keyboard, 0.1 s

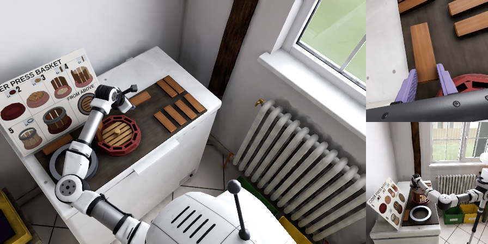R -123 1075 834, 31 82 48, 66 18 -73, 37. Base. Camera 1167, 9 82 57, 99 -11 0

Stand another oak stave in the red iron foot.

> a4 r17 s11 i2 e5 j8 x11
